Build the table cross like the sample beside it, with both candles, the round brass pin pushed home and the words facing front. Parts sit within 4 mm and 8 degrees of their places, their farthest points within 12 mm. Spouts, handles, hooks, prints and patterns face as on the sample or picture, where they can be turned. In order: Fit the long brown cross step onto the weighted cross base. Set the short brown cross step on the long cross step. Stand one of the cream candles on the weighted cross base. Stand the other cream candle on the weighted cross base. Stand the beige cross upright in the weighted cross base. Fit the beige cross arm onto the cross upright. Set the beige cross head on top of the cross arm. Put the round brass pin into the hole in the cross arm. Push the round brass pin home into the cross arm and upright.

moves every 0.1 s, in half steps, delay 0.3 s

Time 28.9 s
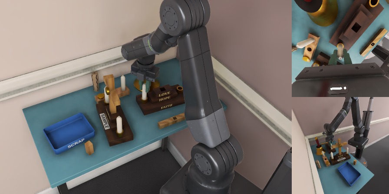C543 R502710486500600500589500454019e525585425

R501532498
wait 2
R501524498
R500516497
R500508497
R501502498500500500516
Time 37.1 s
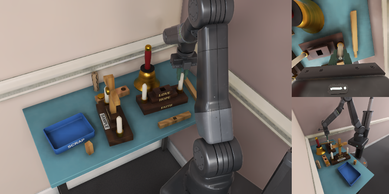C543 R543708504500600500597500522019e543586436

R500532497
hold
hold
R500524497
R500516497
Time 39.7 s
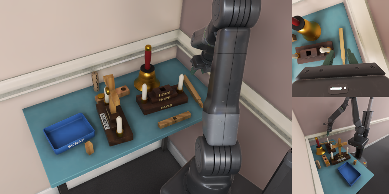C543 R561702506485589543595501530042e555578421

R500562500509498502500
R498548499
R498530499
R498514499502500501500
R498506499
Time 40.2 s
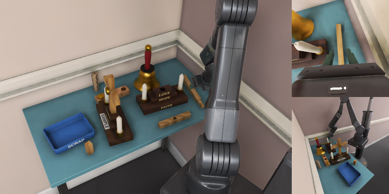C543 R562722507482582554595500531042e561586438

hold
hold
hold
R500506497
R498518496
R500528497
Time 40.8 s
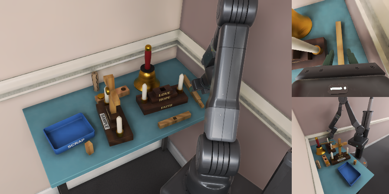C543 R562725507482582555595500531042e563589442

R498532499
R500526497
R500518497
hold
hold
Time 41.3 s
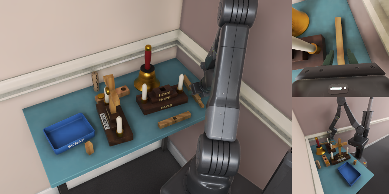C543 R562732507482582554595500531042e565593446

hold
R498500499500500500469
hold
hold
hold
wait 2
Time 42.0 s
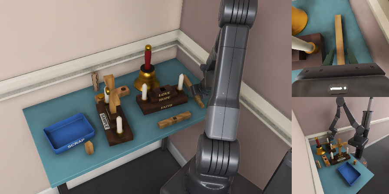C543 R562733507482582555595500531042e566594449

hold
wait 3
R501482498
R500464497
R498440496496504505500
R495424496493506510500
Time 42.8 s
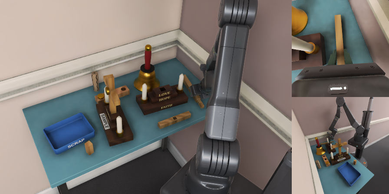C543 R562733507482582554595501531021e566594449

R491414495486510515500
R489414494481516521500
R488420493477518523500
R486428492477518523500
R482438494477518523500
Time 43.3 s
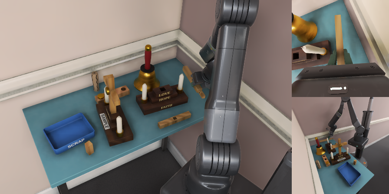C543 R560715506477584549596511526021e560585435

R479442494476518522500
R479448491473518522500
R477452490474518521500
R477454490474520521500
R475456491474518521500
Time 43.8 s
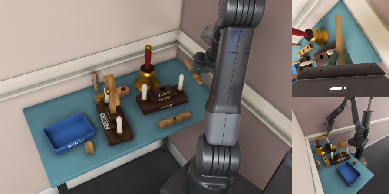C543 R556698505467588535594534504021e559579423

R473462489473518519500
R470464490474518518500
R467466490472518516500
R467470490472518516500
R467474490471518515500
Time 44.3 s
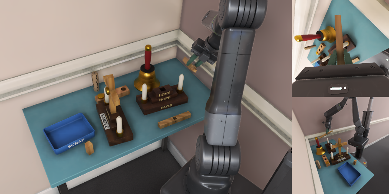C543 R550687502456588519585548478021e558577420

R466476489471516515500
R466476489471516515500
R466478489469518514500
R466480489470516512500
R466482489470516512500
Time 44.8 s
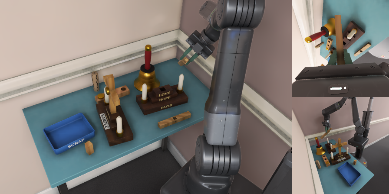C543 R541680500446584504572549452021e558578421

R466484489469516511500
R466486489467516510500
R466488489467514510500
R467490487467514510500
R469496488467514510500
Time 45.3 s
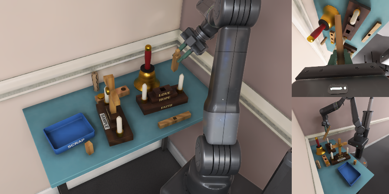C543 R532675498437577490558539429021e557579425

R470502490467514507500
R475508491467512507500
R479514491467512507500
R486518492471510505500
R492514494476508505500
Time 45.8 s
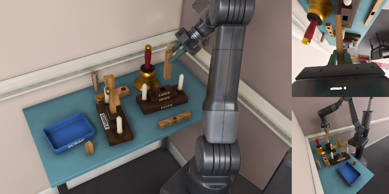C543 R524674496429566476546518413021e556582431

R496512495486504502500
R501512496494502501500
R500508497
R500502497500500500500
hold
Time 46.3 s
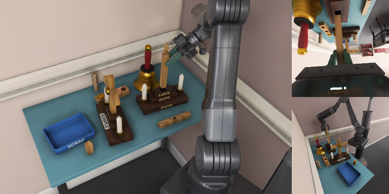C543 R522679495425557468539500408021e556587439

hold
R501506498
R502514497
R502518497
R500518497
R500524497
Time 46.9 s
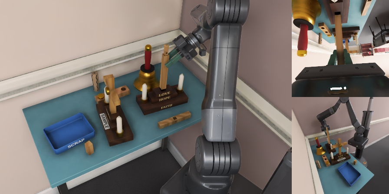C543 R522680495425557468539500408021e556588440

R500532497
R500536497
R500538497
R500538497
R500538497
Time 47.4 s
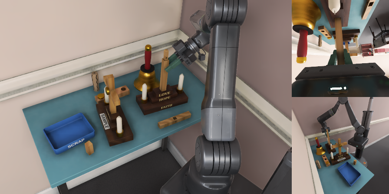C543 R522687494424557468539500408021e556590444

R501538498
R500538497
R500542497500500497500
R497536498
R498524496
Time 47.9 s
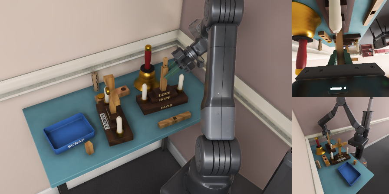C543 R522696494424557468539500408021e556594449

R498518496
hold
hold
R498510496
R498504496500500497515
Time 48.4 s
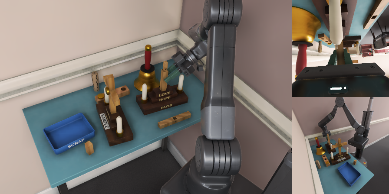C543 R522700495424556468539500408021e556597452

R498502496
hold
hold
R500498497502500497500
R504496501503500492500
R510492503504500488500
